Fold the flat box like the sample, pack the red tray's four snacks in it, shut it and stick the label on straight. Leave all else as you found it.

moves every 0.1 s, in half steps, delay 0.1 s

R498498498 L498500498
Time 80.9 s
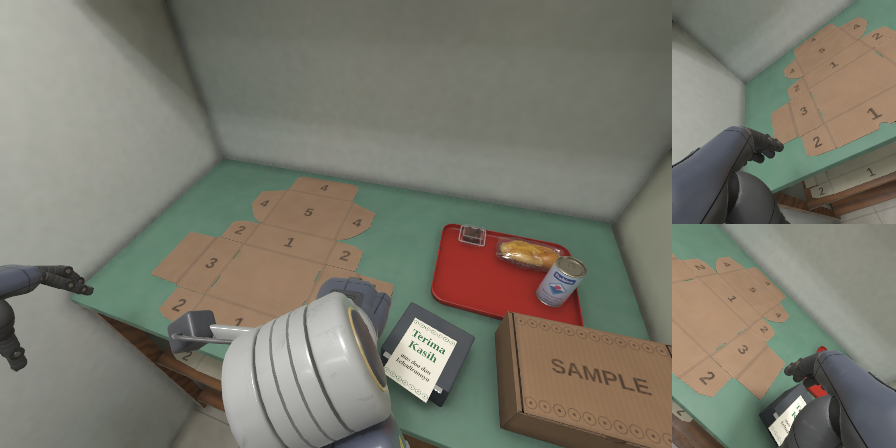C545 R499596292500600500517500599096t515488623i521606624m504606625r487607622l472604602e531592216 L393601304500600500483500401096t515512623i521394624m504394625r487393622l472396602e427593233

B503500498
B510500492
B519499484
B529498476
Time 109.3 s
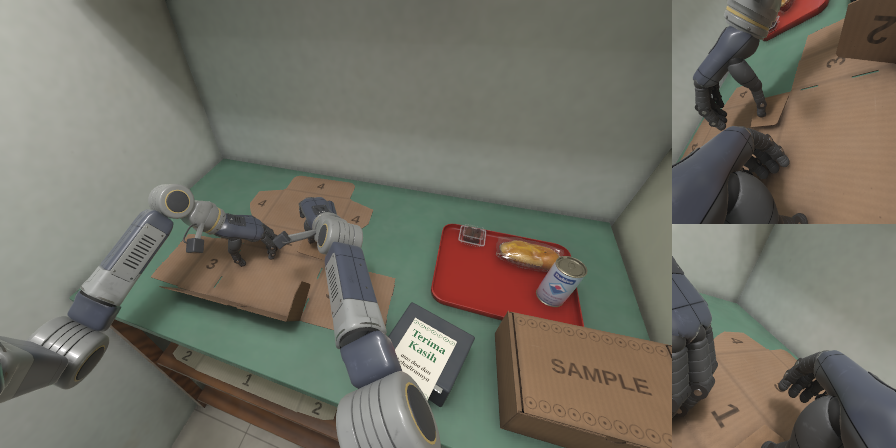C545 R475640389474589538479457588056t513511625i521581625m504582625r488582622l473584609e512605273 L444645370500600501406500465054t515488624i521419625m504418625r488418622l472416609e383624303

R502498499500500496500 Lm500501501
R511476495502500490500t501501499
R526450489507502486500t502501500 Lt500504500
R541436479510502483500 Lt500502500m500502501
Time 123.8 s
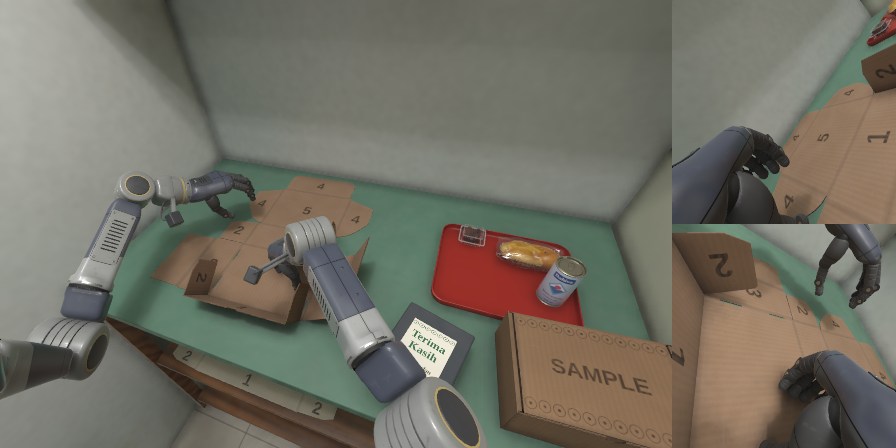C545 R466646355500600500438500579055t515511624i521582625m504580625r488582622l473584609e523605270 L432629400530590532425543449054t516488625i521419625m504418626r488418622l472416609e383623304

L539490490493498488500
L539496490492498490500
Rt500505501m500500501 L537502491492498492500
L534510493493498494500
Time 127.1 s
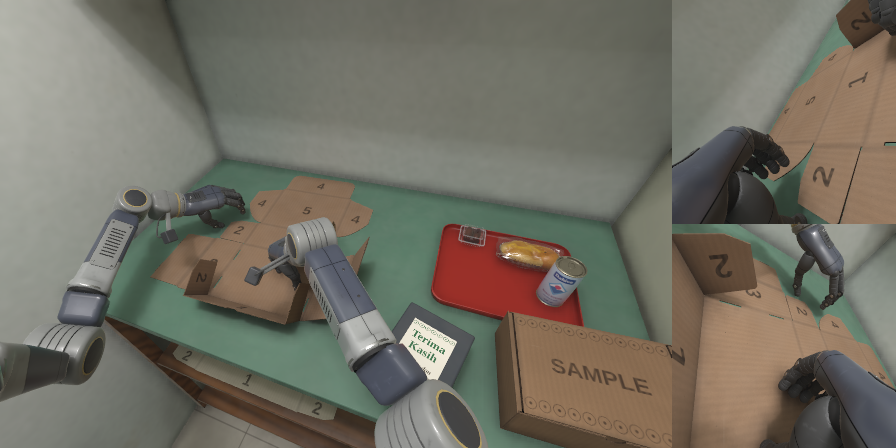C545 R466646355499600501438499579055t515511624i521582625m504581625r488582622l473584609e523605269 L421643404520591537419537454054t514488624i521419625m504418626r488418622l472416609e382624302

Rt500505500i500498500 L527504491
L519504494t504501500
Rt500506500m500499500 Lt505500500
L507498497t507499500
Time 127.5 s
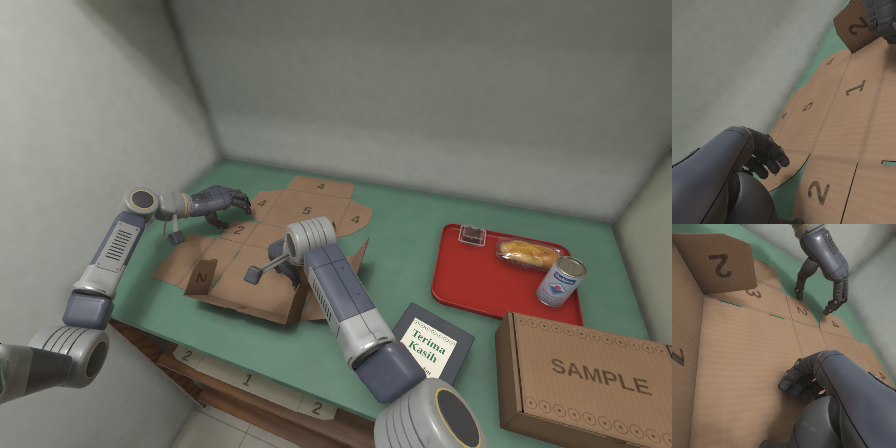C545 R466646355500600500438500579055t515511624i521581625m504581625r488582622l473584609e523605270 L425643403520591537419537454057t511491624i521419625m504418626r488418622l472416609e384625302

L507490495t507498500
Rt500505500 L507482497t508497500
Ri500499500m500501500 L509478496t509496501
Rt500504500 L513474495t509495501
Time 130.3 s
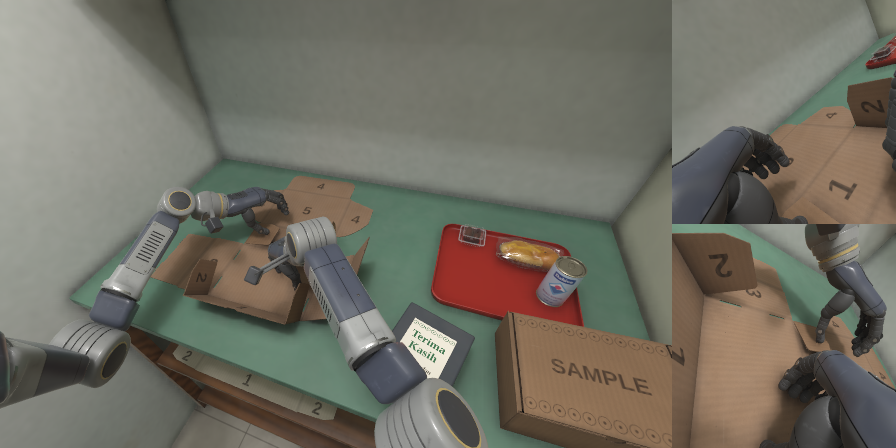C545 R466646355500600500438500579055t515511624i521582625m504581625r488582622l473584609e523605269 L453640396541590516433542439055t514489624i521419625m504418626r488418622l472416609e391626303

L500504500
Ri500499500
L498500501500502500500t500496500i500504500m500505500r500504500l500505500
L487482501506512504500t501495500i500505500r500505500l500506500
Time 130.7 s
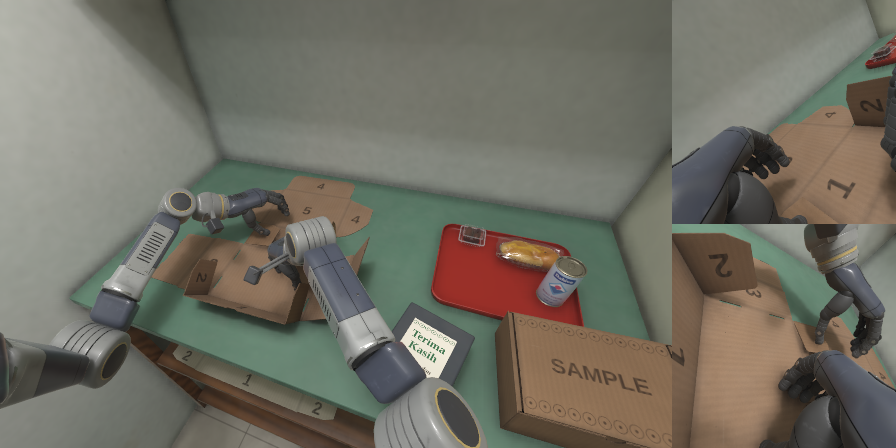C545 R466646355500600500438500579055t515511624i521581625m504581625r488582622l473584609e523605270 L453640396541590516433542439055t514488624i521419625m504419626r488418622l472416609e391626303

L474462500512526508500t501495500i500505500m500506500r500505500l500505500
L463448500516540513500t501496500i500505500m500506500r500505500l500505500e467456546
L458448504516550517500t500496500i500505500m500506500r500505500l500506500
L459468510508556520500t500496500i500505500m500506500r500505500l500505500
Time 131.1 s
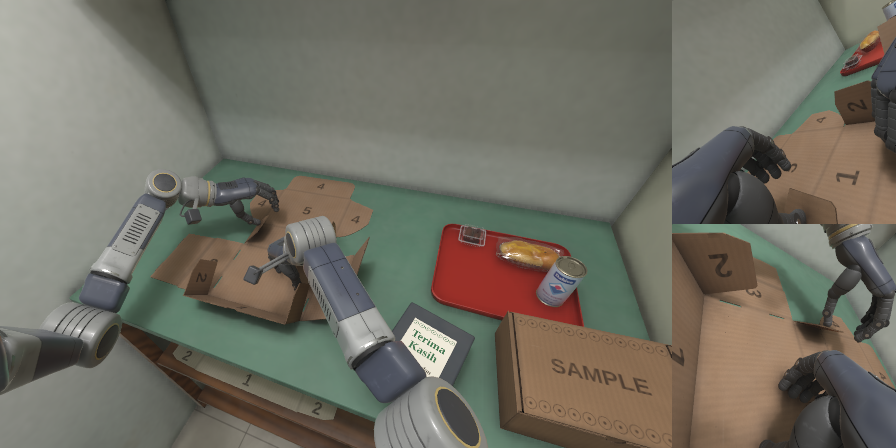C545 R466646355500600500438500579055t515511624i521581625m504580625r488582622l473584609e523605270 L447631396538591515418541461041t515482624i521426625m504427626r488425622l472424609e387621309

L467490514503558523500t500496500i500505500m500506500r500505500l500505500
L471500514499558524500t500496500i500505500m500506500r500505500l500505500
L472504511498554527500t500496500i500505500m500506500r500505500l500505500
L480512493494546533500t500496500i500505500m500506500r500505500l500505500
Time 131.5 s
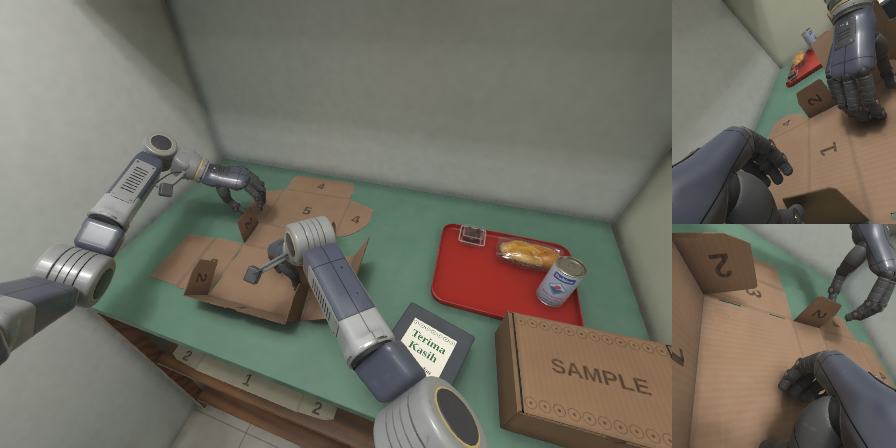C545 R466646355500600500438500579055t515510624i521581625m504580625r488582622l473584609e523604270 L439629398525597503403525502029t515478624i521432625m504434626r488431622l472430609e386603326

L487524475491538536500t500496500i500505500m500506500r500505500l500505500
L493524473490528532500t500496500i500505500m500506500r500505500l500505500
L495518478491518525500t500496500i500505500m500506500r500505500l500505500
L499510487495508515500t500495500i500506500m500506499r500505500l500505500
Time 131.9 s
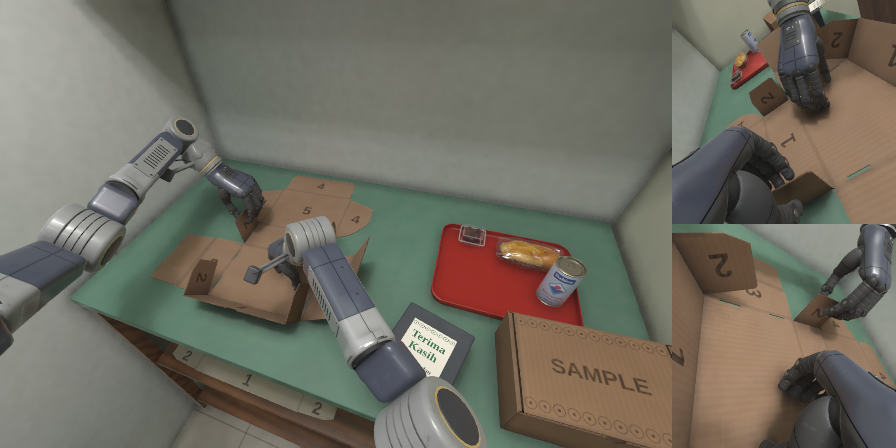C545 R466646355500600500438500579055t515511624i521581625m504580625r488582622l473584609e523604270 L435634394501600493404503527018t515473624i521438626m504442626r488438622l472437609e393589334

L500504496500502504500t500495500i500506500m500506499r500505500l500505500
Lt500495500i500506500m500505500r500505500l501505500
Lt500495500i500506500r500505500l501505500
Lt500495500i500505500r500505500l500505500
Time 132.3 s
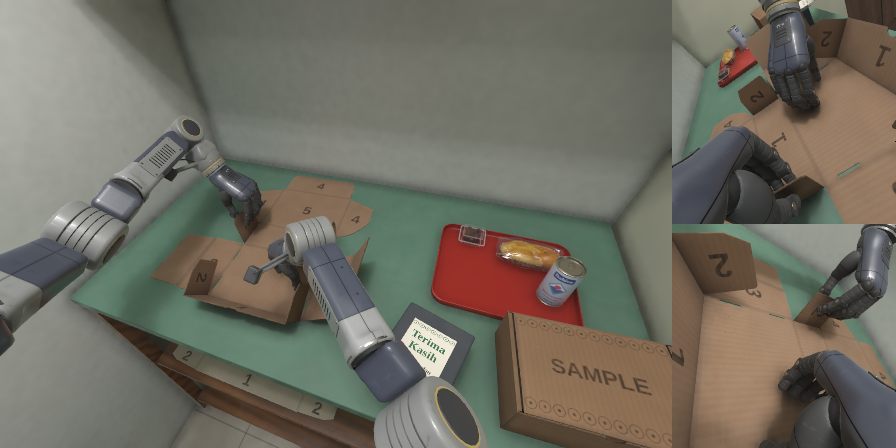C545 R466646355500600500438500579055t515511624i521581625m504580625r488582622l473584609e523604270 L434635393497600492404499529005t515467624i521445626m504449625r488444622l472443609e395588335

Lt500495500r500504500l500503500
Lt500497499i500503499m500502499r500507500l500505500
Lt500492497i500506498m500504498
Lt501485494i499508496m501506497r500503499
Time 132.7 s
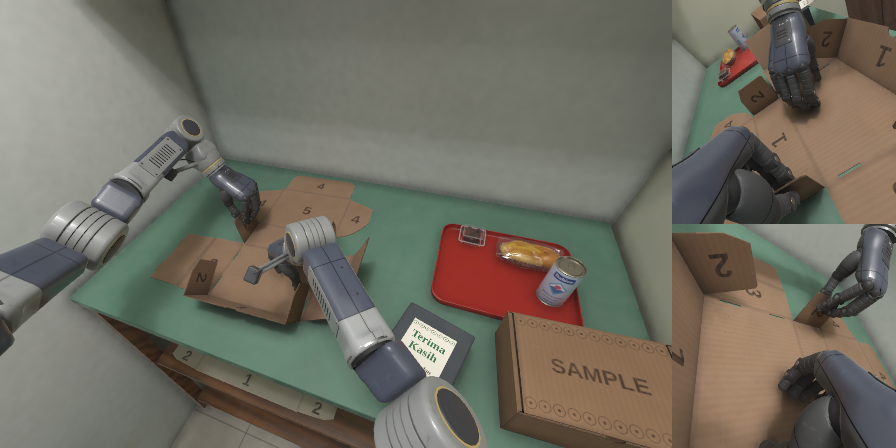C545 R466646355500600500438500579055t515511624i521581625m504580625r488582622l473584609e523604270 L434635393497600492404499529000t515464625i521450626m504450626r487450622l472449609e395588335

Lt501483493i499508496r501504498
Lt501482494m500506498
L501498497t501483494i500508497m500506497
L497494486508500499500
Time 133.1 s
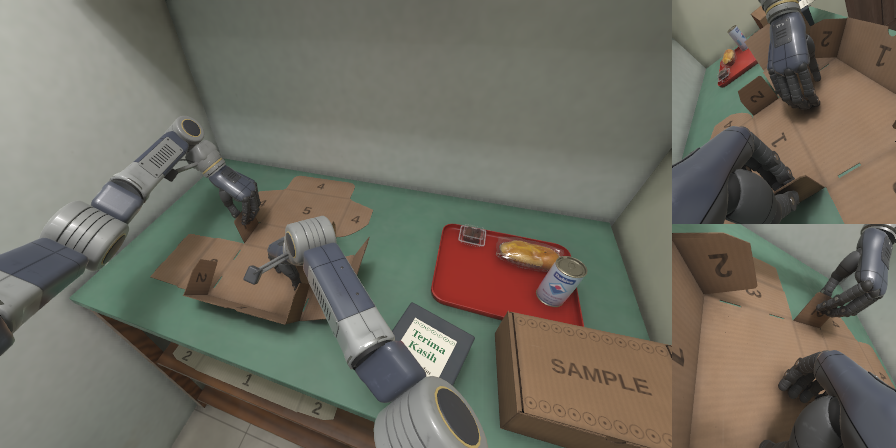C545 R466646355500600500438500579055t515511624i521581625m504580625r488582622l473584609e523604270 L434635393497600492404499529000t515463624i520451625m504451626r487451622l472451609e395588335

L493490473517500495500t502483494
L489492463527500491500
L488496462537500489500e438578433
L490498459544500486500e446580421
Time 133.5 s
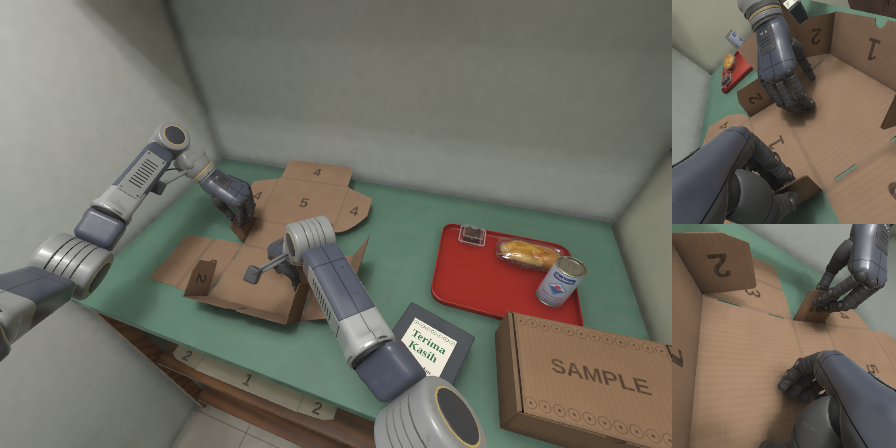C545 R466646355500600500438500578055t515510624i522581625m504580625r488582622l473584609e523604270 L433633388502600509404499529000t515464624i522451625m504451625r488452622l472451609e385599328

L491504456548500485500e462584408
Rt500504500 L490508459548500485500e478582401
L490512461542500487500
L493514466531500491500
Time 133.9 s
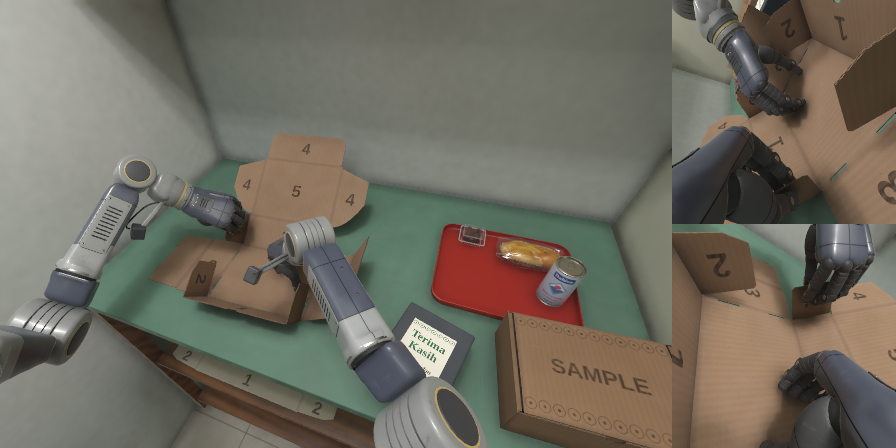C545 R466646355500600500438500578055t515510624i522581625m504580625r488582622l473584609e523604270 L431633381513589544404500529000t515464624i522452625m504451625r488452622l472451609e376617308

L495514472512500497500
Rt500503500 L495516476496500502500
L493520479488500503500t504482493i499507497m500504498
L493524479484500504500
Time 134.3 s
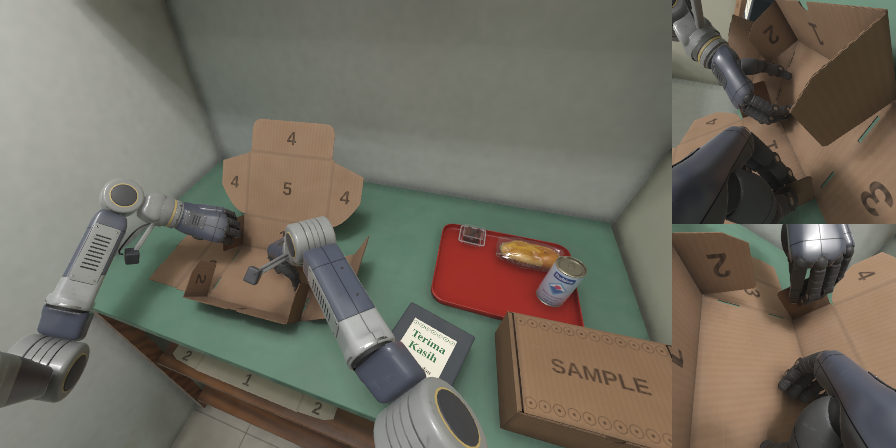C545 R466646355500600500438500578055t515510624i522581625m504580625r488582622l473584609e523605270 L430635375515584552404499529000t514464624i522452625m504451625r488452622l472451609e377625297

L493532477483500505500
L494532481484498504500
L496522491t506483494r501504498l500501500
L497512497494500502500
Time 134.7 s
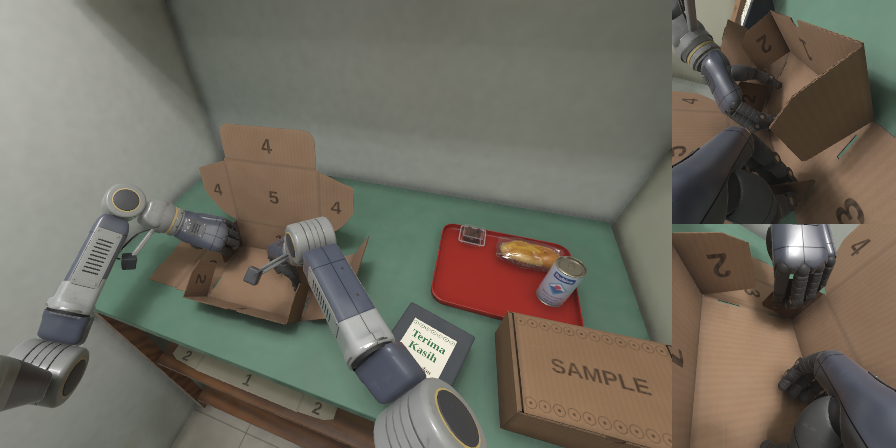C545 R466646355500600500438500578055t515510624i522581625m504581625r488582622l473584609e523605270 L428640371513589544404500529000t514463624i522451625m504451625r487451622l472450609e377626295

Rm500501500
hold
L498510501496498500500t505484495i498506498m501504499r500503498
Rt500504500 L498516501490498502500t505485495i498505498
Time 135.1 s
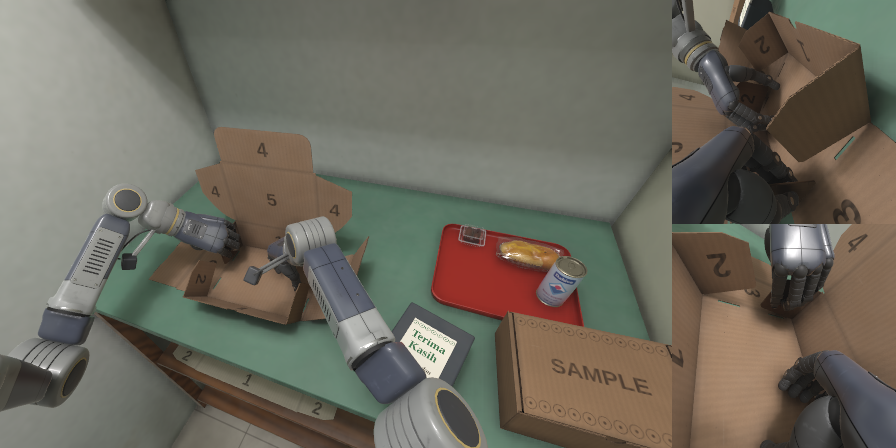C545 R466646355500600500438500578055t515511624i522582625m504581625r488582622l473584609e523605270 L428640371513589543404499529000t515464624i522451625m504451625r488451622l472451609e377626295

L499522498486498503500t505486496i499505498
Rt500504500 L500526500486496503500t505487496m500504498r501503499
R505516496 L500528500486498503500i500503499m500503498r501502499
R505490496e510492502 L499530498485498506500i500502499
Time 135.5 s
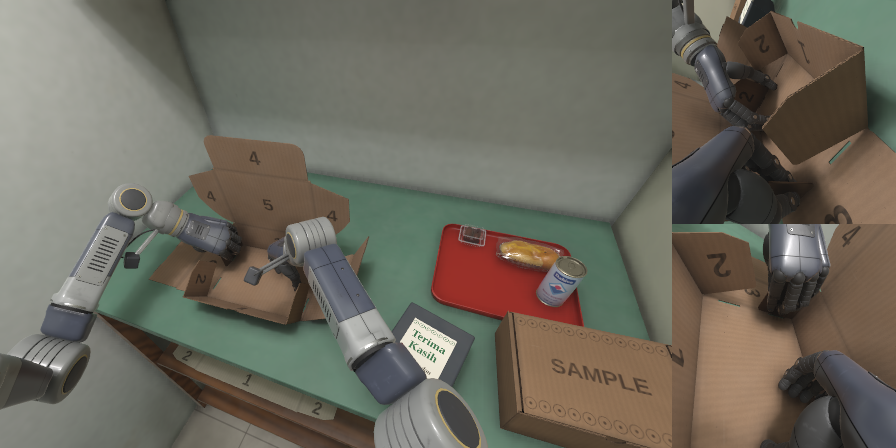C545 R466646354500600500438500578055t515511624i522582625m504582625r488582622l473584609e523605270 L428643370510593536404500528000t515464625i521453625m504452625r487451621l472451609e377625297

R502456495500502500500 L498526496487498505500m500502499
R494414492503508503500t500498500i499500500 L498516496t503487496i500502499
R489400479509516505500i500501500 Lr500501499
R482408462515526509500 Li500501500
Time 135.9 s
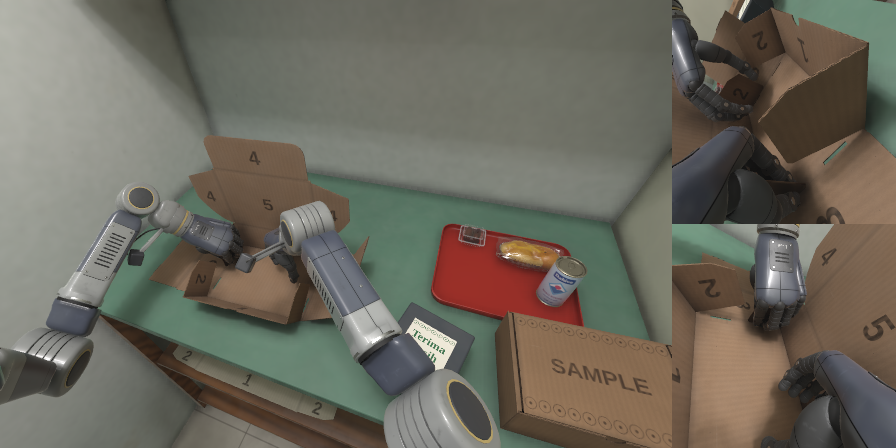C545 R466634353499600501442498581053t515513624i521581625m504582625r488582622l473584609e525602270 L428645370508595531404499528000t516464625i521453625m504451625r488451621l472451609e377624298

R477432440517534510500
R476470415516536507500e514538462
R478500401513536505500
R482518399513536505500
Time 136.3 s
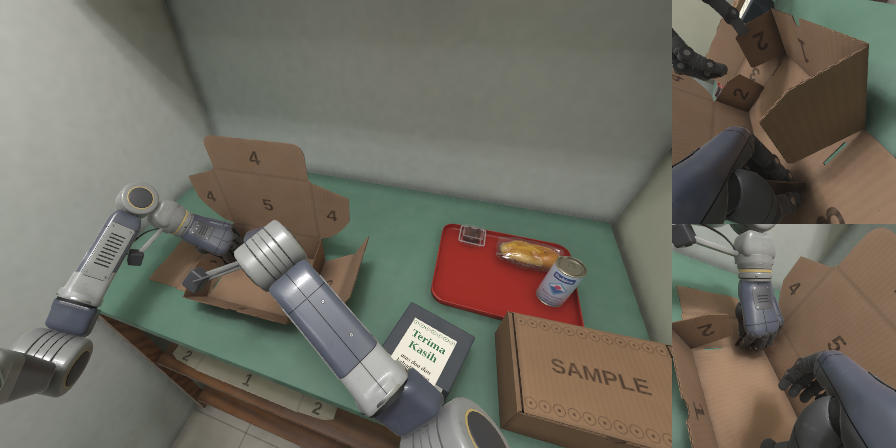C545 R461622339495599515464484592055t515512624i521582625m504582625r488582622l473584609e529606265 L428645370508595531404499528000t516464624i521452625m504451625r487451621l472451609e377624298

R486532419512532504500
R496552465512526504500
R508554508510518502500
R513526536504512500500e499502498
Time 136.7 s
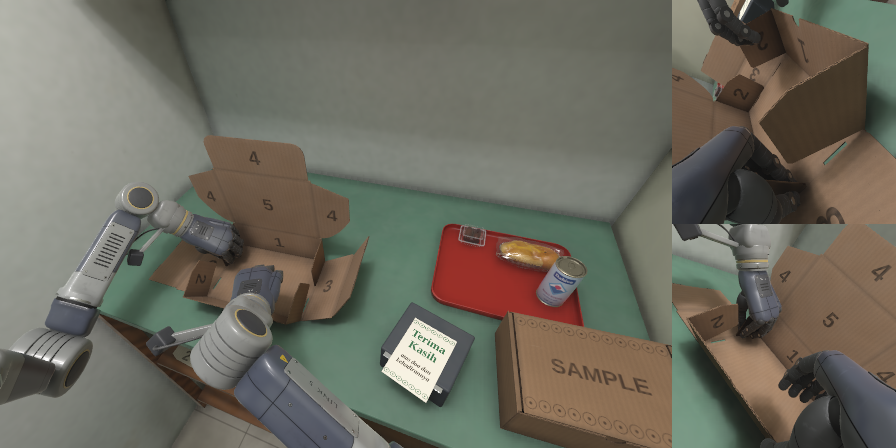C545 R459630327496596526487474595055t515512624i521582625m504582625r488582622l473584609e526620252 L428645370508595531404499528000t516464624i521452625m504451625r487451621l472451610e377624298

R516500550502508499500e503480527 Lt502487496r500501500l501501499
R516490550500506500500
R512492539500506500500 L498516496500500500500
R506496519 L500516494511498500500
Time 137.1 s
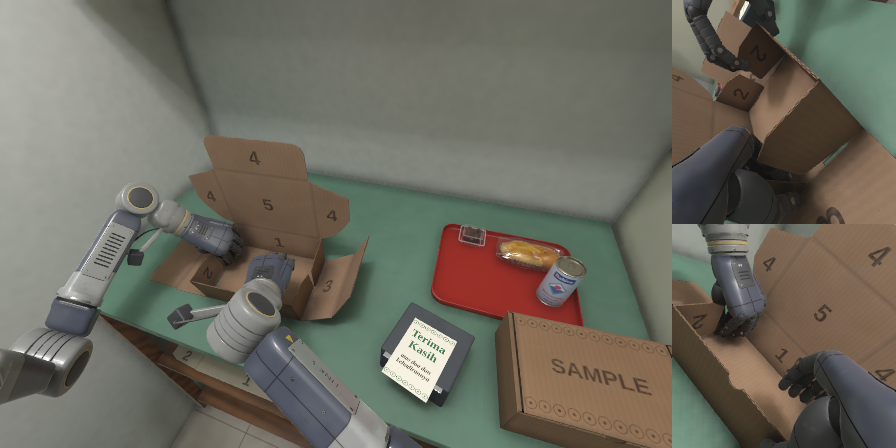C545 R462631337497596528493472596055t515511624i521582625m504582625r488582622l473584609e526618254 L428645370508595531404499528000t516464624i521452625m504451625r487451621l473451609e377624298

Rt500501501 L499516492522496500500
L499516492526496500500
L500516494526496500500
L500516494526496500500
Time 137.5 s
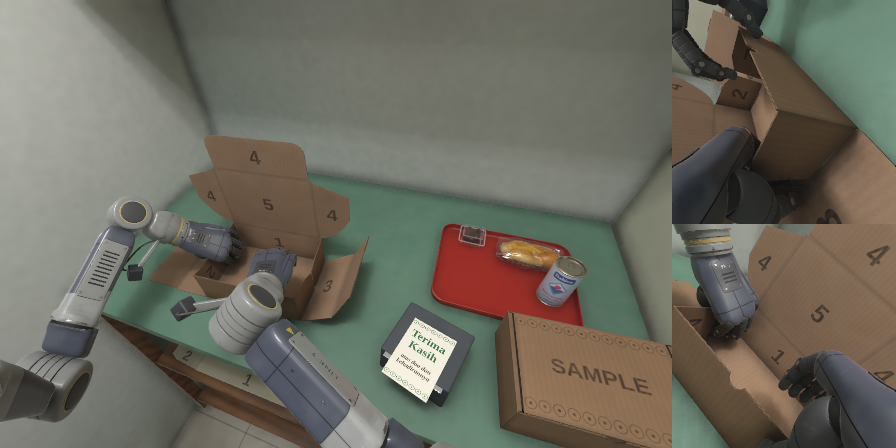C545 R463630338498596528493472596055t515511625i521582625m504582625r488582622l473584609e525617256 L428645369509588547403496525000t515465625i521453625m504451625r487451621l473451609e379628291

Rt500501500 L500514494526498500500
L500514496523498499500
L500512496517498499500
hold
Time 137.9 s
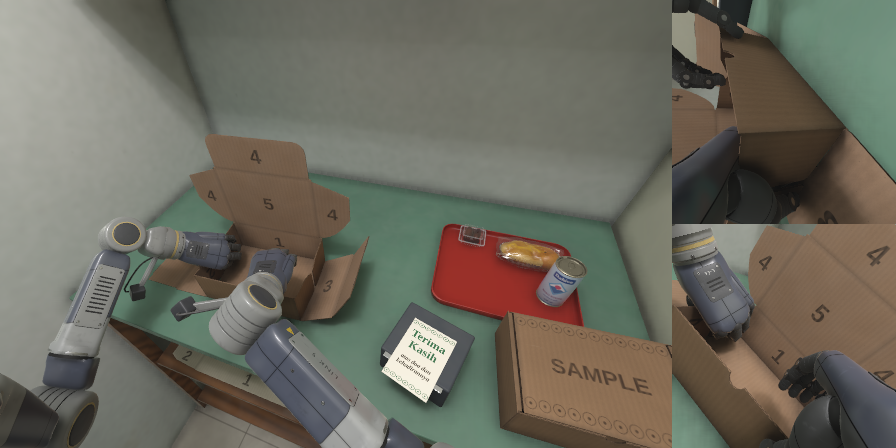C545 R463630339498596528493472596055t515512625i521582625m504582625r488582622l473584609e525617256 L428645369509577563403493522000t515465625i521453625m504451625r487451621l473452609e385634280

Rt500502499 L500512500501500502500
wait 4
R499498498t500501500
hold
R499500498
Rt500500501
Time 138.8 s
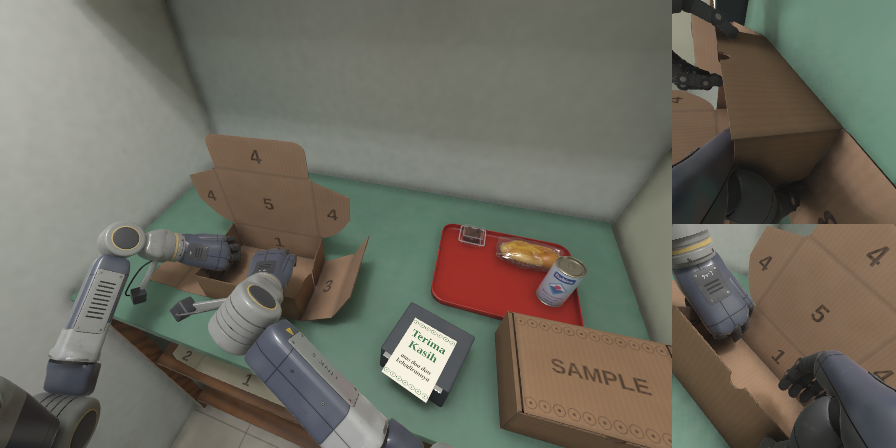C545 R463630338498596528493472596054t515513624i521582625m504582625r488582622l473584609e525617256 L428645369508576564403493521000t515465625i521452625m504451625r487451621l473452609e387635278

hold
R501498497
R503478492496498500500
R505450485488494498500
R524432490484492498500
R550428501484492498500e533450532
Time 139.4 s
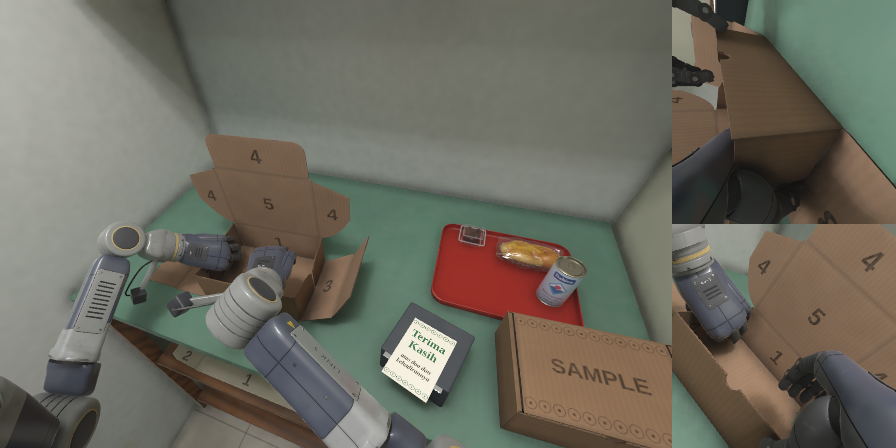C545 R464623336498597522490478597054t515512625i521582625m504582625r488582622l473584609e527612260 L428645369508576564403493521000t515465625i521452625m504451625r487451621l473452609e387635277

R570428508484492498500e540448523 Lt503486495i500501500m501504498l500499500
R580434510486494497500e538452514
R585452506488494498500e540466498
R590472502491496499500e541482483
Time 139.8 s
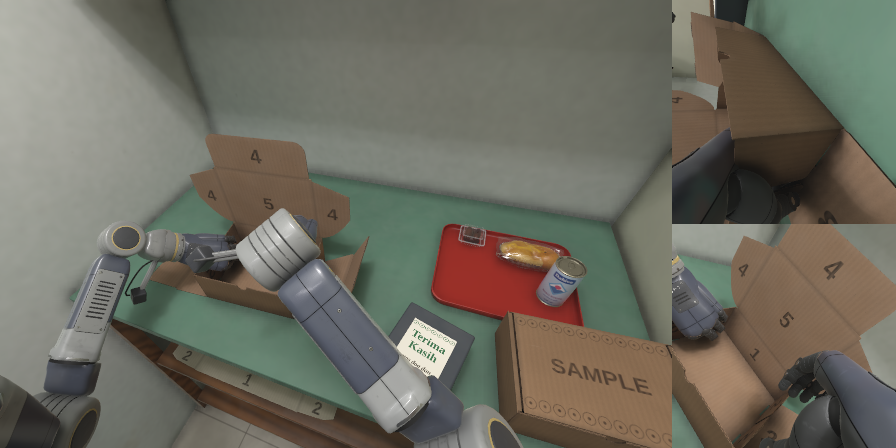C545 R478610337498599512486488598054t515513625i521582625m504582625r488582622l473584609e534604263 L429645369508576564403493521000t516464624i521452625m504451625r487451621l473451609e387635278

R592488499496498500500e539496469
R594502496497498499500
R593510494497498499500
R593512494497498499500
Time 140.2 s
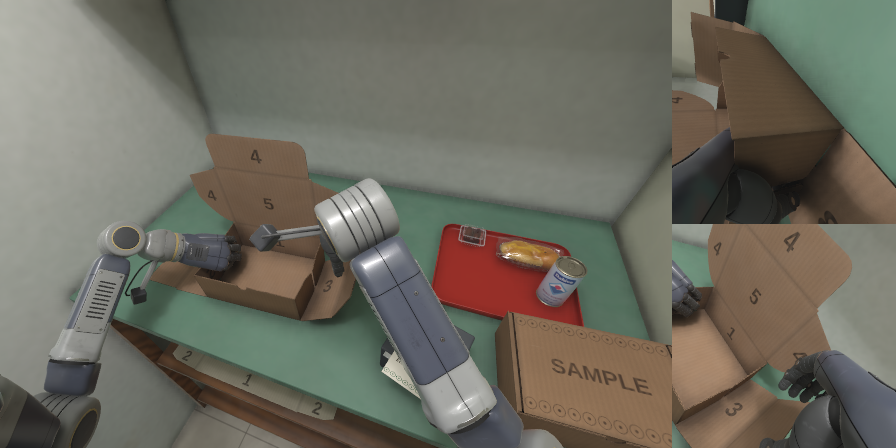C545 R498606337498600508483492598054t515513625i521582625m504582625r488582622l473584609e543602257 L429645369508576564403493521000t516464624i521452625m505451625r487451621l473451609e387635277

R586522495497496499500
R574538495500496500500
R545560499502494499500
R510580502504492500500e488542461
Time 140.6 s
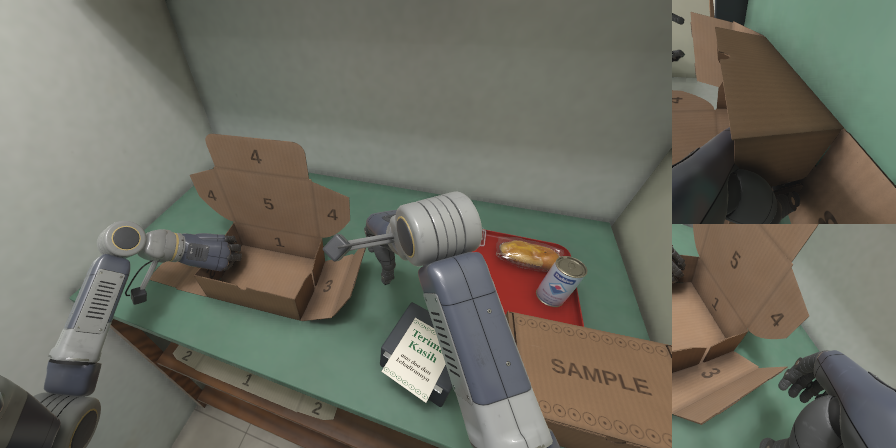C545 R517612336498600506480494598054t515513625i521582625m504582625r488582622l473584609e547606248 L429645369508576565403493521000t516464624i521452625m505451625r487451621l473451609e387635277

R473572509509486501500
R445548518515476500500
R428518525520468501500
R424496525522464502500
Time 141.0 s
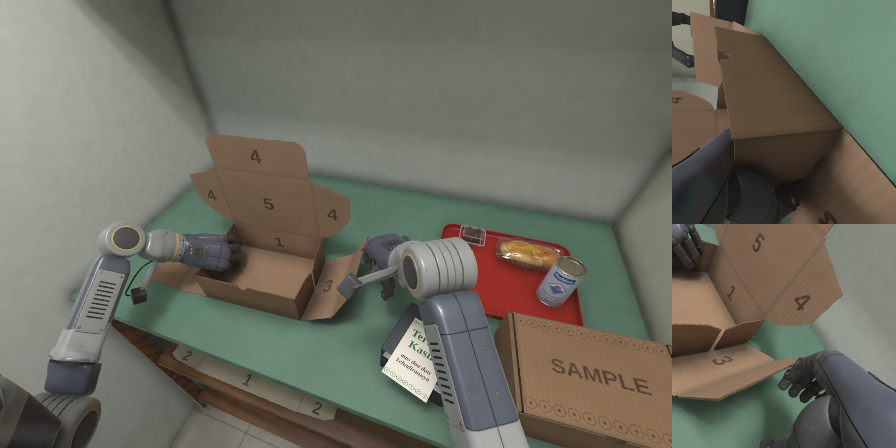C545 R513626338497599513469487594054t515513625i521582625m504582625r488582622l473584609e543615242 L429645369508576565403492521000t516464624i521452625m505451625r487451621l473451609e387635278

R438488523523460503500
R457486522525456503500
R465486521524454501500t500499499
R465490521524454501500
